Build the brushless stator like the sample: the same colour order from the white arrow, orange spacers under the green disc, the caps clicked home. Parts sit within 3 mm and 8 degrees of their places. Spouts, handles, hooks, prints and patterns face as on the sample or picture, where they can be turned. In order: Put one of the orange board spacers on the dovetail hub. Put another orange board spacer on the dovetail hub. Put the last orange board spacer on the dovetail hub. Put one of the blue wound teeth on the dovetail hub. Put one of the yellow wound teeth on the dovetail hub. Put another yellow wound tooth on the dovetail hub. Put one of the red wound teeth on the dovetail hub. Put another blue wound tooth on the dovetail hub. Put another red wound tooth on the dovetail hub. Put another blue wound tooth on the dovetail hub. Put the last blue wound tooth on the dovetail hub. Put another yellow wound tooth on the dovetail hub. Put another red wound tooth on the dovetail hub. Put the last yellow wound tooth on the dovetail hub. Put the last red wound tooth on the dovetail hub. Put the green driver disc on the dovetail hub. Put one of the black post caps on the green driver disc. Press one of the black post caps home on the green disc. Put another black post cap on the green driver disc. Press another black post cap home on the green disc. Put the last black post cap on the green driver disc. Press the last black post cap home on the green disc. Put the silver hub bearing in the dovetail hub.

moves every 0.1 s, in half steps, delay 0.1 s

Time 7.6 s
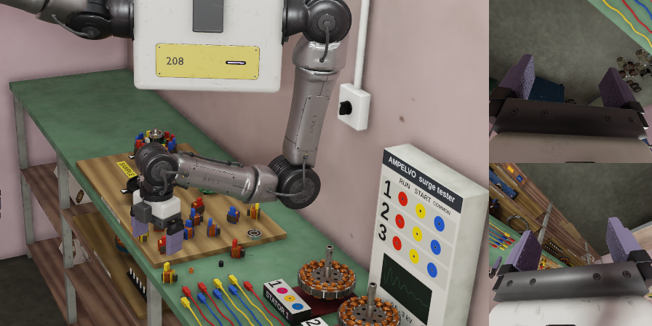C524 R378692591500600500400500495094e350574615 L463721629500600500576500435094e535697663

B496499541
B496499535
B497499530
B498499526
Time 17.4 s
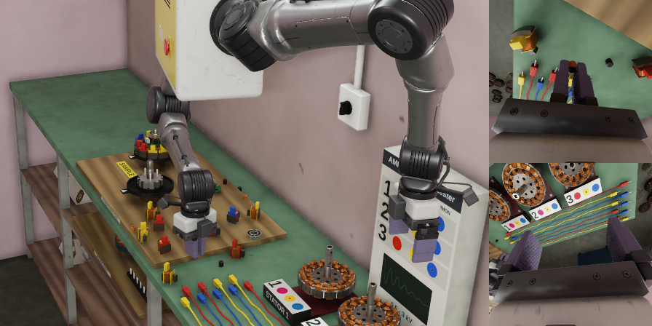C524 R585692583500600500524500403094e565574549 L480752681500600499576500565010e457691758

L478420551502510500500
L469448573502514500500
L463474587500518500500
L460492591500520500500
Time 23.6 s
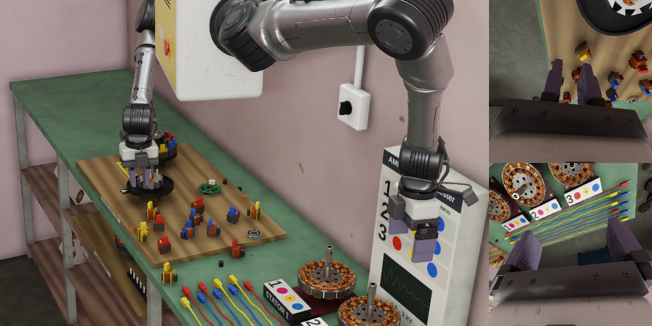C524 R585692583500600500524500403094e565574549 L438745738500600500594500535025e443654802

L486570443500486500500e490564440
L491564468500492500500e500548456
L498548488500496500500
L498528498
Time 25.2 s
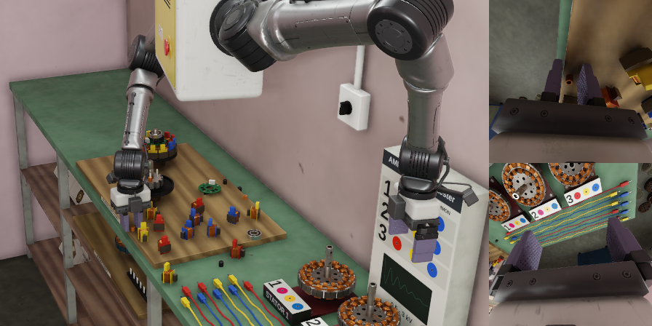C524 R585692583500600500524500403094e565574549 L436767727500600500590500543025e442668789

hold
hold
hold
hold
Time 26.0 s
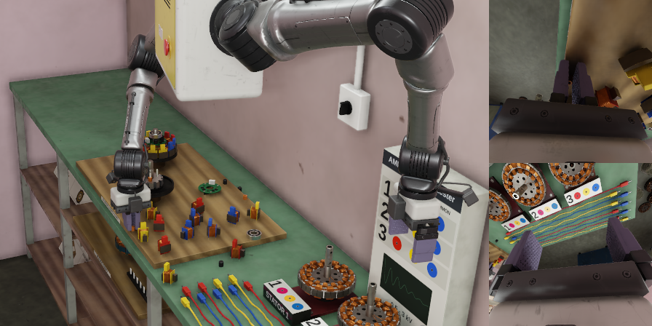C524 R585692583500600500524500403094e565574549 L436766727500600500590500543010e442668789

L500458510500498500500
L501446524500494500500
L502438546500490500500
L503436566500486500500
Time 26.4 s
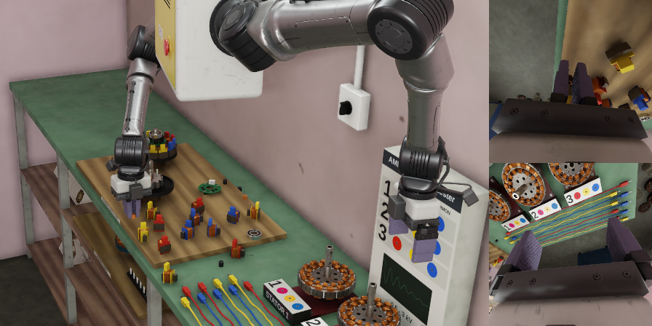C524 R585692583500600500524500403094e565574549 L436756732500600500588500547010e442660797

L503438580500484498500e513422567
L503438586500482498500
L503438586500480500500
L503440586500480500500
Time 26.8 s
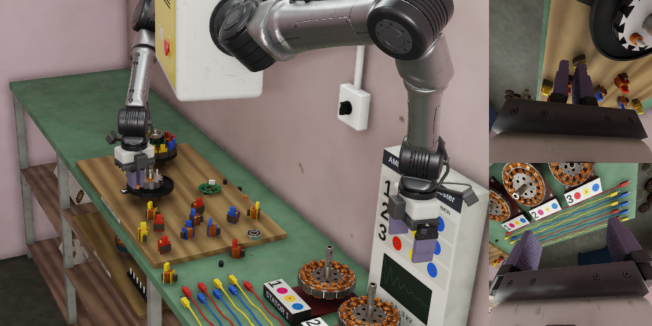C524 R585692583500600500524500403094e565574549 L437742750500600500581500558010e445641811

L503454586500482500500
L503470586500482500500
L503486582500482500500
L503496574500484500500
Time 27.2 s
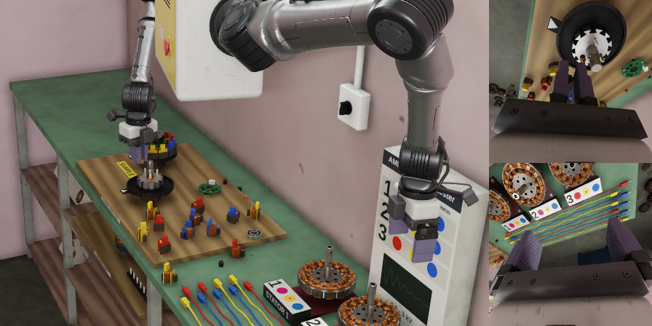C524 R585692583500600500524500403094e565574549 L438734769500600500572500569010e450625819

L502500554500490500500
L503504534500494500500
L501518516500496500500
L500532504
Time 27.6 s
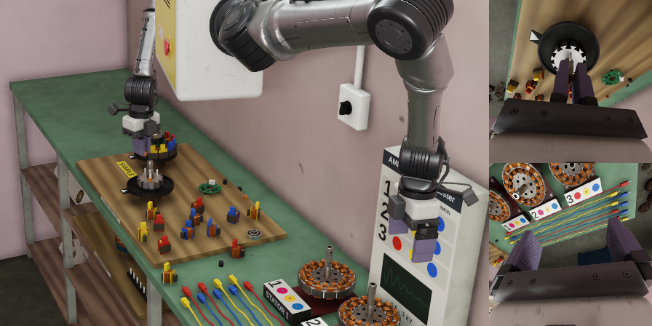C524 R585692583500600500524500403094e565574549 L438736777500600500568500573010e452622820

L498540498
L500540498
L502524500
hold
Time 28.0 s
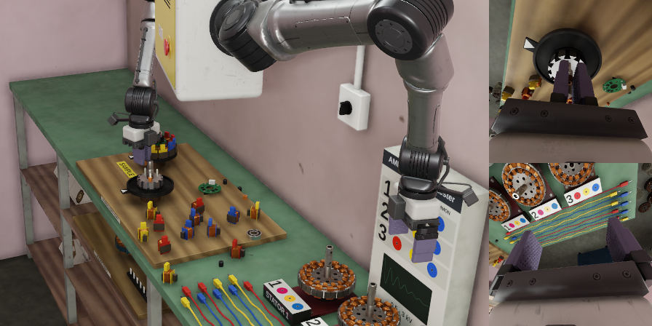C524 R585692583500600500524500403094e565574549 L438743777500600500568500573010e450628818

hold
L500500500
hold
L500502500
L500504502
L500508500
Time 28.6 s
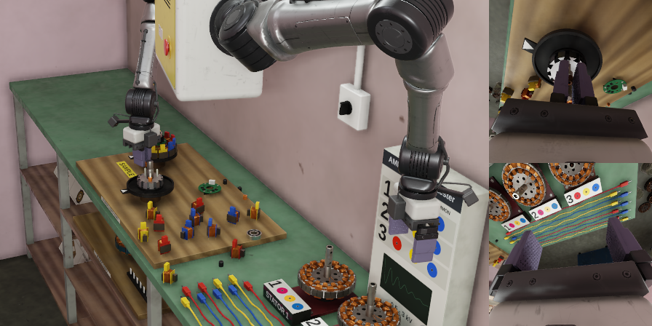C524 R585692583500600500524500403094e565574549 L438744777500600500568500573010e450628818

L500510500
L500510500
L500510500
L500510500
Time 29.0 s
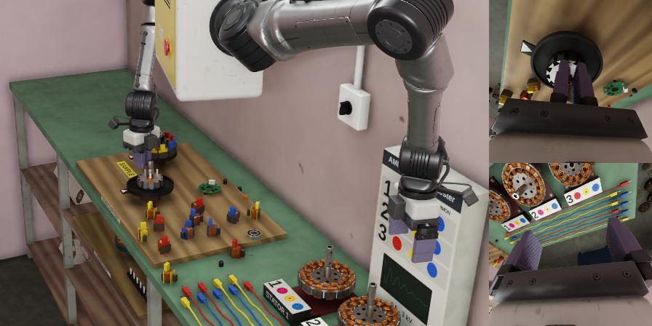C524 R585692583500600500524500403094e565574549 L438746777500600500568500573010e449630817

L500512500
L500512500
L500510500
L498510500
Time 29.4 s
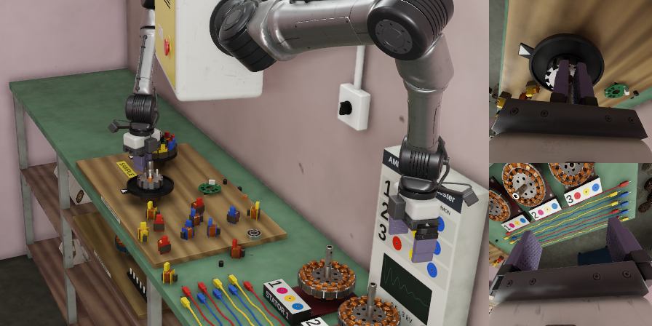C524 R585692583500600500524500403094e565574549 L438748777500600500568500573010e449631817

L498510500
L500510500
L500510500
hold
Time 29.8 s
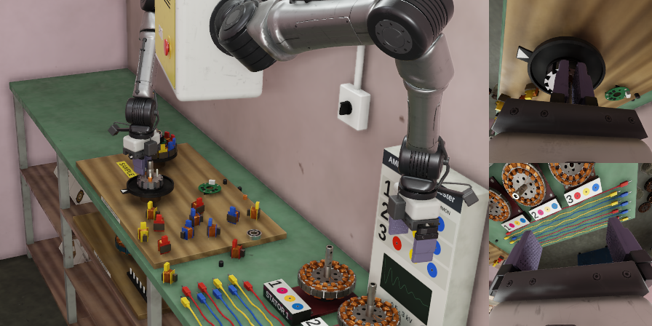C524 R585692583500600500524500403094e565574549 L438751777500600500568500573010e449633816

L500502500
hold
hold
L500502500500500500510
L500502500500500500508
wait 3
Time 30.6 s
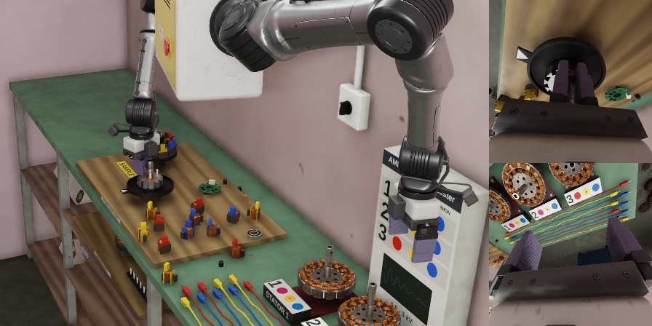C524 R585692583500600500524500403094e565574549 L438751777500600500568500573019e449634816

hold
L500492500
L500478500
L500458500
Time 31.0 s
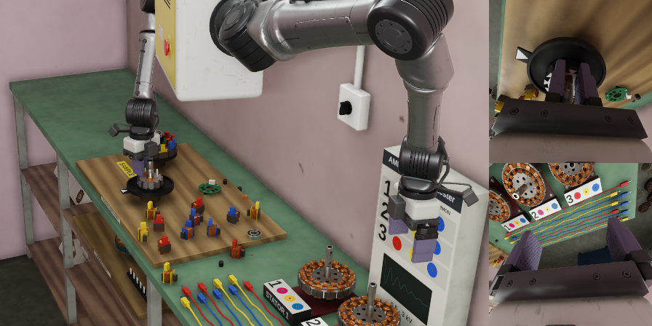C524 R585692583500600500524500403094e565574549 L438750777500600500568500573018e449632816

L500438500
L500436500
L500452500
L506472500500498500500
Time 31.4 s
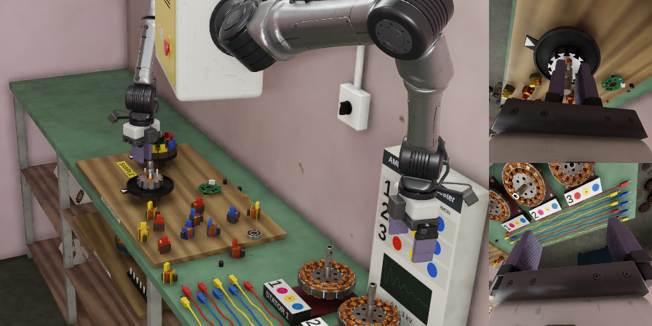C524 R585692583500600500524500403094e565574549 L438738777500600500568500573018e451622820

L518488499500496500500
L540498500500490498500
L564502498500484498500
L582500497500480500500
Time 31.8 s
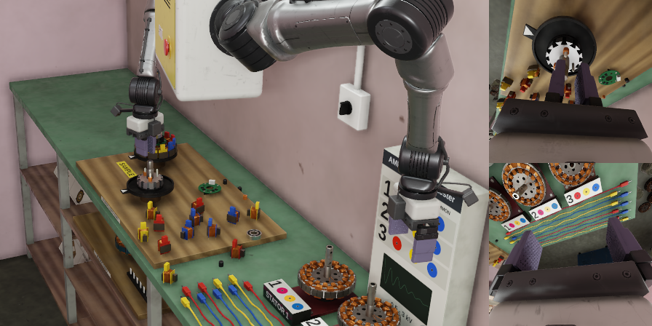C524 R585692583500600500524500403094e565574549 L444735777500600500564500577018e453621821

L594500498500478500500
L596506498500476500506
L598514498500476500500
L596526496500476500500
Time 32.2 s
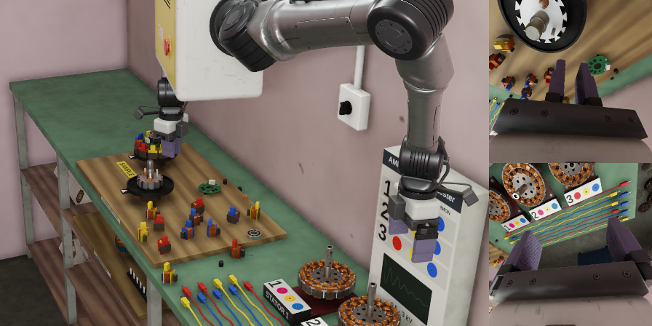C524 R585692583500600500524500403094e565574549 L464736776500600500550500587018e456623821

L598538496500474500500
L596548498500474500500e525564487
L596550498500476500500
L598550498500476500500
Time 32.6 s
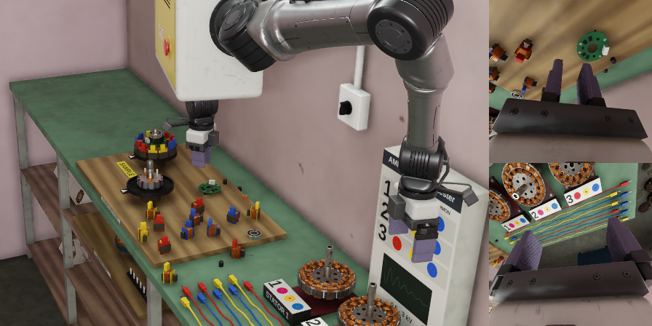C524 R585692583500600500524500403094e565574549 L485745776500600500533500594024e460636818

L594550496500476500500
L594550498500476500500
L590550497500478500500
L574542499500482500500
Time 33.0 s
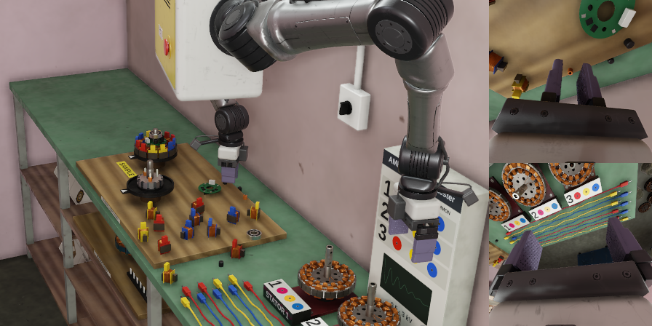C524 R585692583500600500524500403094e565574549 L505756775500600500516500599024e468651813

L548530498500488500500
L524518499500494498500
L510508500
hold
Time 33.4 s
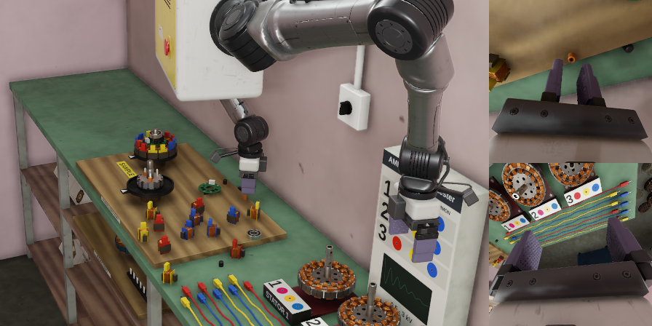C524 R585692583500600500524500403094e565574549 L515762774500600500508500600024e471656810

hold
hold
L498510500
L500522500
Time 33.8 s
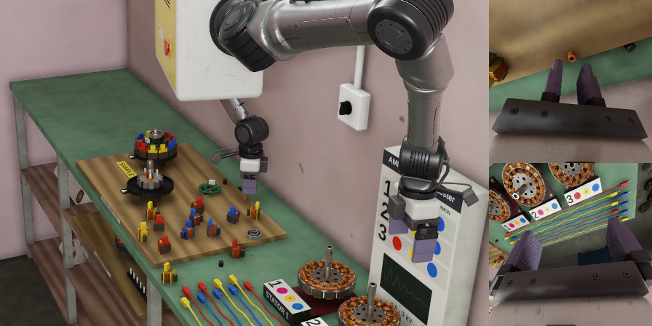C524 R585692583500600500524500403094e565574549 L515762775500600500508500600024e471656810

L500528498
L500524500
L500514500
hold
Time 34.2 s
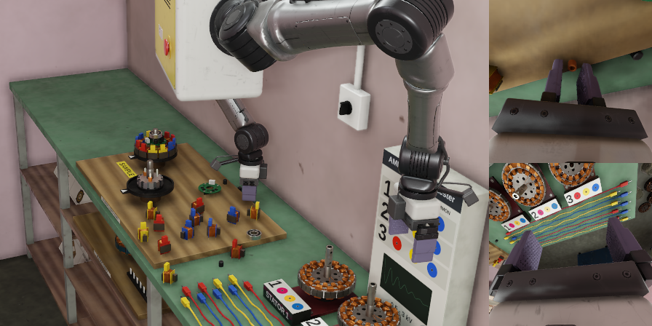C524 R585692583500600500524500403094e565574549 L515767775500600500508500600024e472660808

L500500500
L500500502500500500476
hold
hold
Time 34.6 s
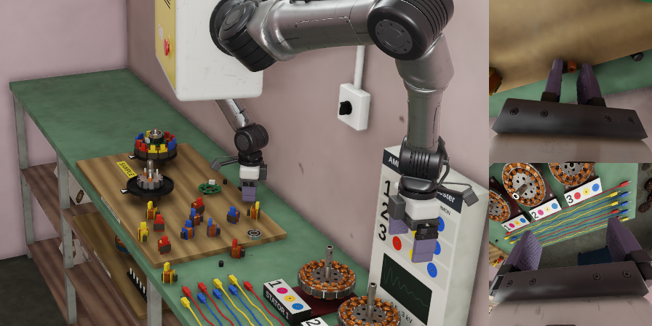C524 R585692583500600500524500403094e565574549 L515767775500600500508500600024e472660808

hold
hold
hold
L500498500
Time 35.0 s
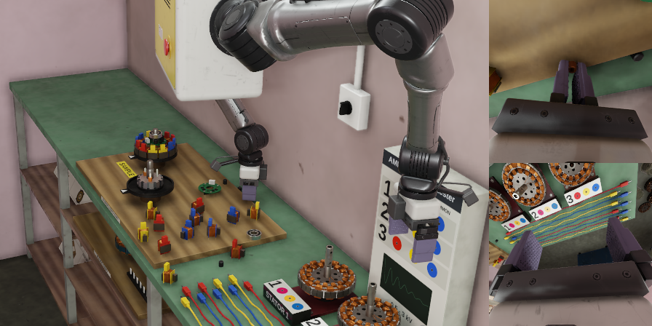C524 R585692583500600500524500403094e565574549 L515767775500600500508500600010e472660808

L500488500
L498474500500498500500
L488456500500496500500
L474442501500492500500
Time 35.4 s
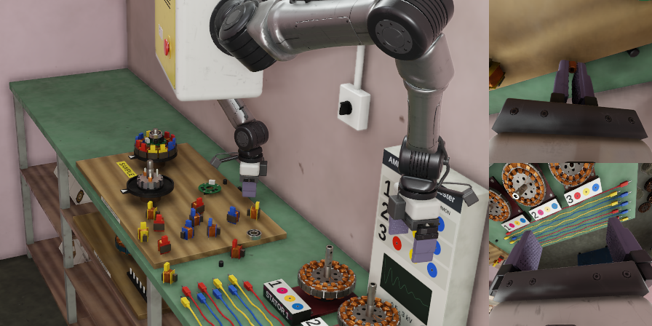C524 R585692583500600500524500403094e565574549 L514762775501600500507500600010e470656810

L450434502500486502500
L428432501500480502500
L414432501500476500500
L408436498500474500500
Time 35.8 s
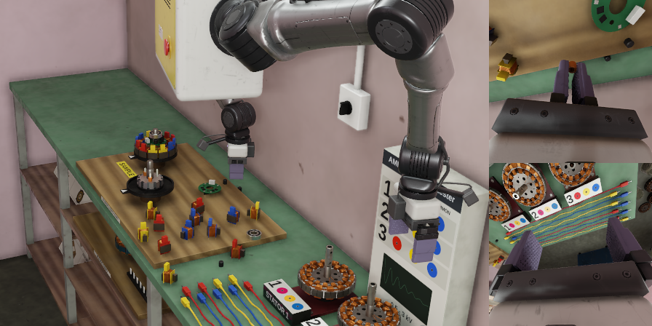C524 R585692583500600500524500403094e565574549 L500747775500600500493500600010e462642816

L406450500500472500500
L406468500500472500500
L406484500500474500500
L406496500500474500500
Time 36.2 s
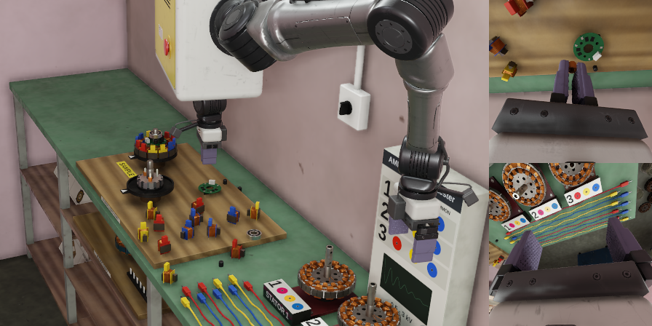C524 R585692583500600500524500403094e565574549 L480739775500600500473500596010e456629820

L408500500500474500500
L408502500500474500500
L412508501500474500500
L420516499500476500500e486502495
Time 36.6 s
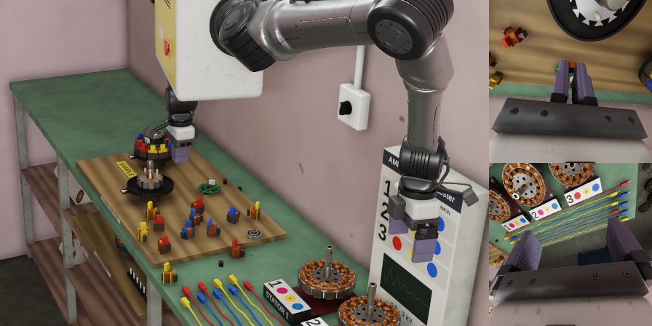C524 R585692583500600500524500403094e565574549 L460740775500600500455500589010e451626819

L442518500500482500500
L466518501500490500500
L482512499500494502500
hold
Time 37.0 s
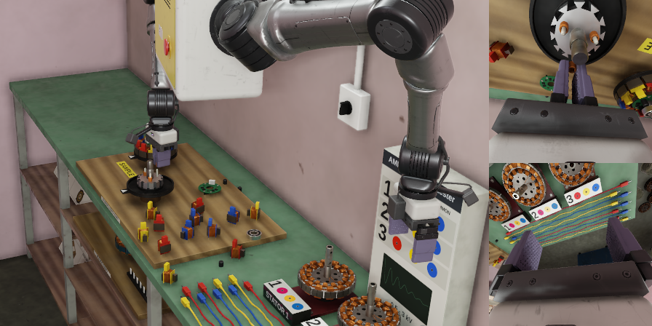C524 R585692583500600500524500403094e565574549 L451743775500600500447500585010e449628818

L502500500500500500500
hold
hold
L500502502498500500500
L502504502
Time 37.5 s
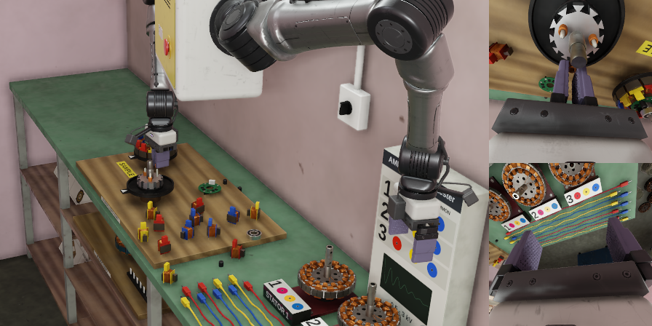C524 R585692583500600500524500403094e565574549 L451744775500600500447500585010e449628818

L502506502
L500510500
L500512498
L500510498
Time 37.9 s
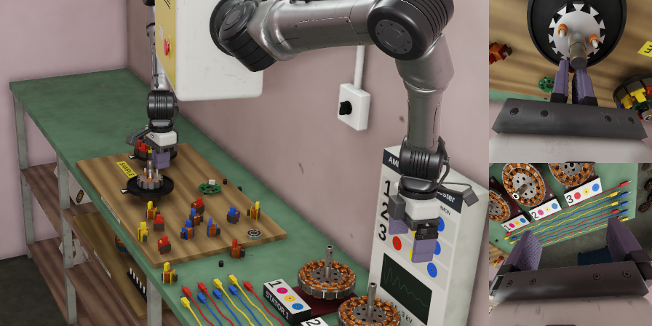C524 R585692583500600500524500403094e565574549 L451745776500600499447501585010e449629817

L500510500
L500510500
L500510500
L500510500
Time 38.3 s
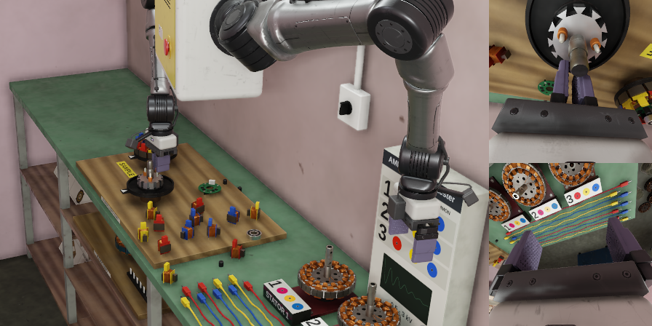C524 R585692583500600500524500403094e565574549 L452747775500600499447501585010e448631817

L500510500
L500512500
L500512500
L500510500
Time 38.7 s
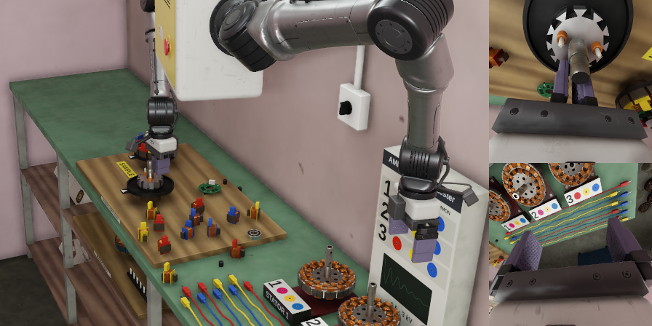C524 R585692583500600500524500403094e565574549 L451750775500600499447501585010e448633816

hold
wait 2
L500500500500500500510
L500500500500500500508
hold
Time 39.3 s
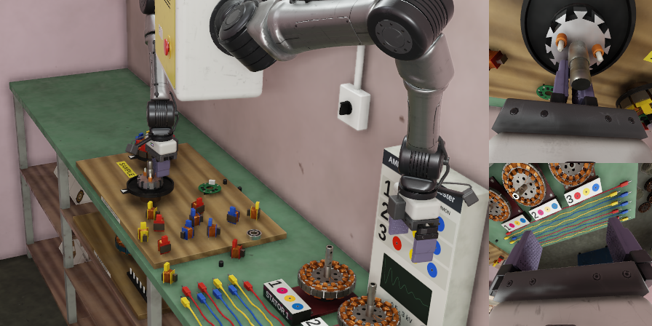C524 R585692583500600500524500403094e565574549 L451751775500600499447501585010e448633815

hold
hold
hold
L500484500
